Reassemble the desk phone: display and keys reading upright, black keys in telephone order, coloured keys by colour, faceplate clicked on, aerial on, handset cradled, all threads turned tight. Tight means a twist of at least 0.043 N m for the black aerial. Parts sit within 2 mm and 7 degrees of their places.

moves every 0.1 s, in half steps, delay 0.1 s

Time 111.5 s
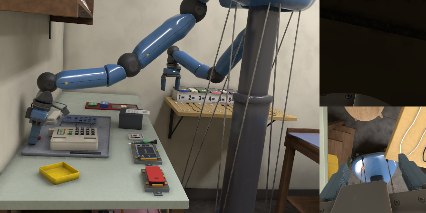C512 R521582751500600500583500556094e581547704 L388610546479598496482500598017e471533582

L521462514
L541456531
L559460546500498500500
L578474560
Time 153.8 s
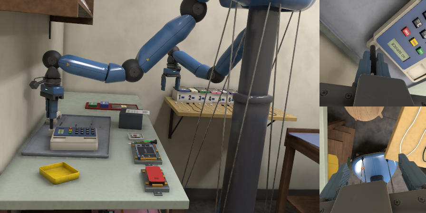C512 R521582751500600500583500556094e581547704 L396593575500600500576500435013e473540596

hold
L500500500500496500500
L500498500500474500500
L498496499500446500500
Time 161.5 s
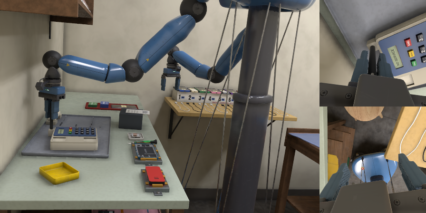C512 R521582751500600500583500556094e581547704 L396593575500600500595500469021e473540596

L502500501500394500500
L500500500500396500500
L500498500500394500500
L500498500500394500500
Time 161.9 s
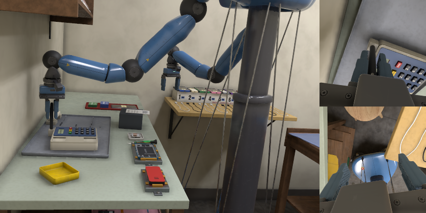C512 R521582751500600500583500556094e581547704 L396593575500600500588500547021e473540595

L500500500500396500500
L500500500500394500500
L500498500500394500500
L500498500500396500500
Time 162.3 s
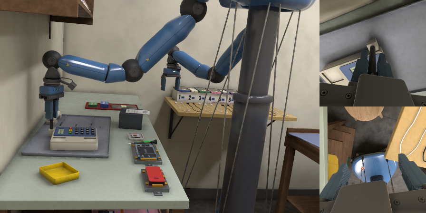C512 R521582751500600500583500556094e581547704 L396593575500600500526500597021e473540596

L500500500500396500500
L502500501500394500500
L502500501500394500500
L500500500500396500500
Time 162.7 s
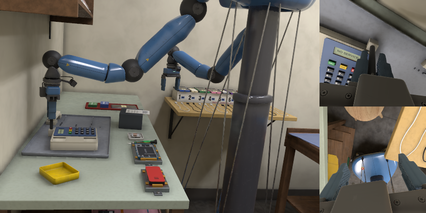C512 R521582751500600500583500556094e581547704 L396593575500600500447500585021e473540596

L500498500500394500500
L501498498500394500500
L501500498500396500500
L500500500500396500500
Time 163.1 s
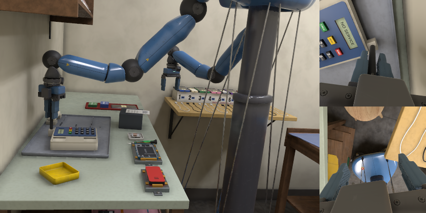C512 R521582751500600500583500556094e581547704 L396593575500600500404500529021e473540595

L500500500500396500500
L500500500499412502500
L502500501499434502497
L502500501500464500500
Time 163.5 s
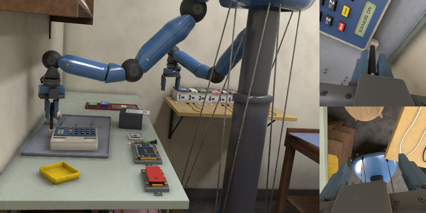C512 R521582751500600500583500556094e581547704 L396593575500600500415500447021e473540595

L500498500500488500500
L500498500500498500497
hold
L500500500500500500497
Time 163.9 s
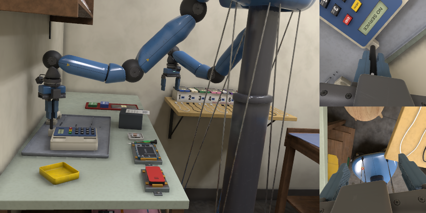C512 R521582751500600500583500556094e581547704 L396593575500600500425500434015e473540596

hold
L500500500500500500497
hold
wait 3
L500500500500528500500
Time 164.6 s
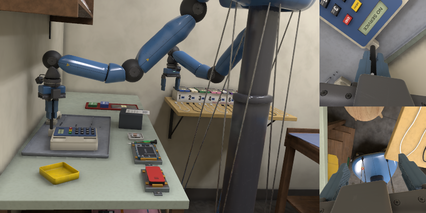C512 R521582751500600500583500556094e581547704 L396593575500600500425500434013e473540596

L500502500500558500500
L500502500500580500500
L500502500500598500500
L500502500500604500500
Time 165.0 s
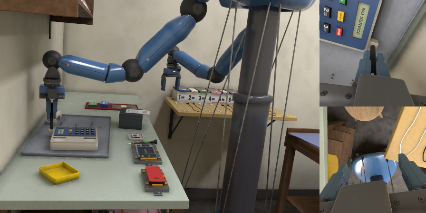C512 R521582751500600500583500556094e581547704 L396593575500600500403500477013e473540596

L500502500500604500500
L500502500500606500500
L500502500500606500500
L500502500500606500500
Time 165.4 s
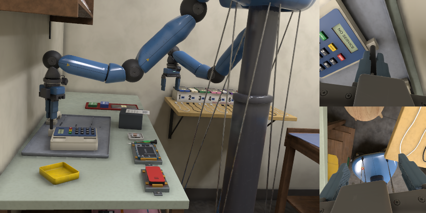C512 R521582751500600500583500556094e581547704 L396593575500600500416500555013e473540596

L500502500500606500500
L500502500500606500500
L500502500500606500500
L500502500500604500500
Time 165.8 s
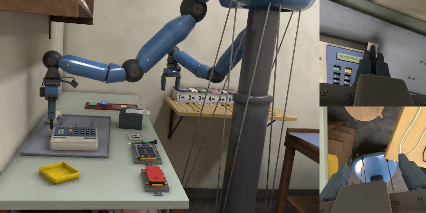C512 R521582751500600500583500556094e581547704 L396593575500600500483500599013e473540596

L500502500500604500500
L500502500500606500500
L500502500500606500500
L500502500500606500500
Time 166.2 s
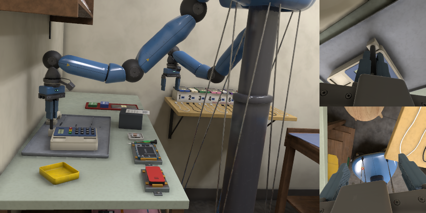C512 R521582751500600500583500556094e581547704 L396593575500600500560500580013e473540596

L500502500500604500500
L500502500500604500500
L500502500500606500500
L500502500500606500500
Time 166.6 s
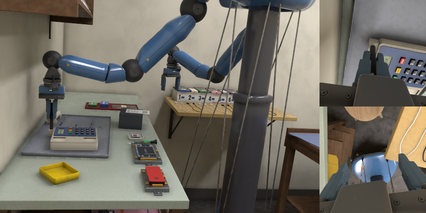C512 R521582751500600500583500556094e581547704 L396593575500600500598500522013e473540596

L500502500500602500500
L500502500500588500500
L500502500500568500500
L500502500500536500500
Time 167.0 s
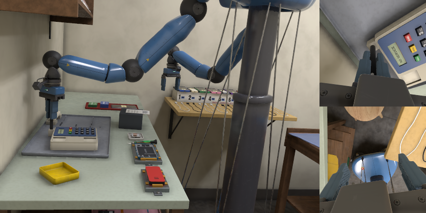C512 R521582751500600500583500556094e581547704 L396593575500600500582500443013e473540595

hold
L500502500500502500500
L500502500500500500500
L500502500500498500508
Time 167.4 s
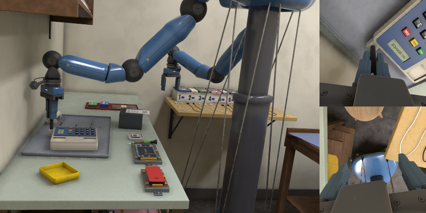C512 R521582751500600500583500556094e581547704 L396593575500600500576500435013e473540595

hold
hold
hold
L500500500500494500500
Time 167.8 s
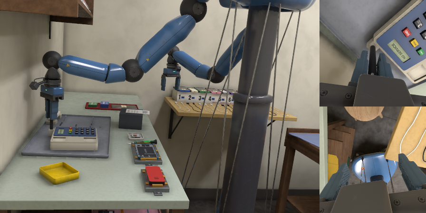C512 R521582751500600500583500556094e581547704 L396593575500600500576500435021e473540596

L502498501500472500500
L502496501500446500500
L500496500500422500500
L498498499500402500500
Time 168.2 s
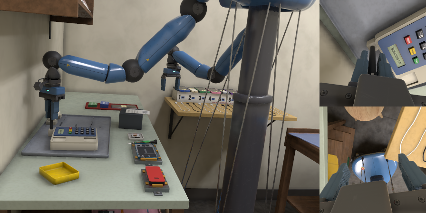C512 R521582751500600500583500556094e581547704 L396593575500600500592500460021e473540596

L500500500500396500500
L500500500500394500500
L500500500500394500500
L500498500500396500500
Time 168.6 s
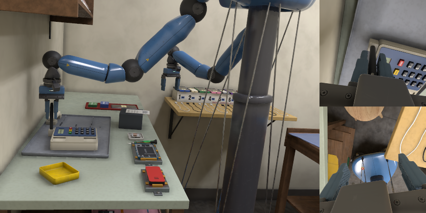C512 R521582751500600500583500556094e581547704 L396593575500600500592500539021e473540596

L502498501500396500500
L502498501500394500500
L500500500500394500500
L501500498500396500500
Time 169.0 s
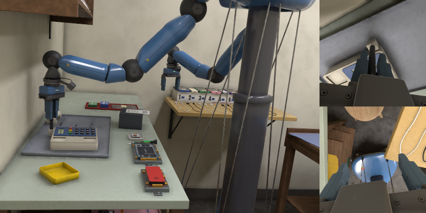C512 R521582751500600500583500556094e581547704 L396593575500600500535500594021e473540596

L501500498500396500500
L500500500500394500500
L500498500500394500500
L500498500500396500500
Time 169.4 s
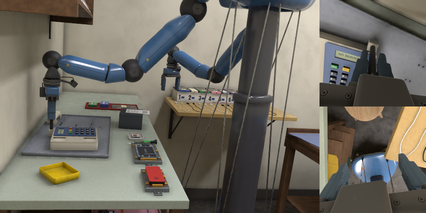C512 R521582751500600500583500556094e581547704 L396593575500600500456500590021e473540596

L500500500500394500500
L500500500500394500500
L500500500500396500500
L502500501500396500500
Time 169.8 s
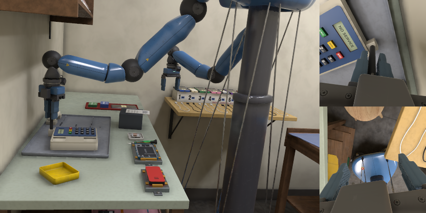C512 R521582751500600500583500556094e581547704 L396593575500600500408500539021e473540595

L502500501500394500500
L500498500499398502500
L500498500499412502500
L500500500500432500497
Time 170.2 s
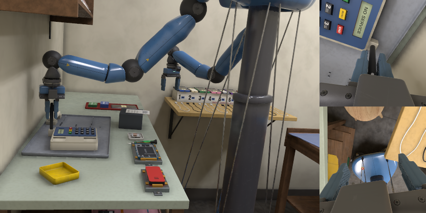C512 R521582751500600500583500556094e581547704 L396593575500600500411500454021e473540596

L500500500500464500500
L500498500500488500500
L500500500500498500497
hold
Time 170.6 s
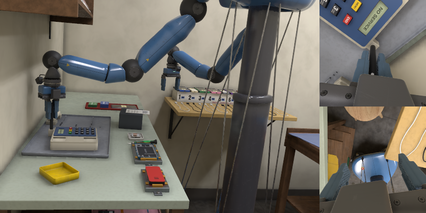C512 R521582751500600500583500556094e581547704 L396593575500600500425500434018e473540596

L502498499500502500497
hold
L500498500500500500497
hold
hold
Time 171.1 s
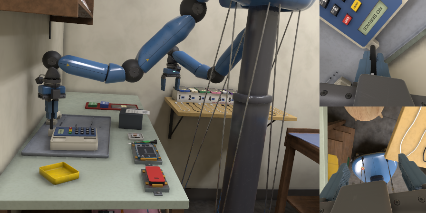C512 R521582751500600500583500556094e581547704 L396593575500600500425500434013e473540596

hold
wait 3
L502496499
hold
hold
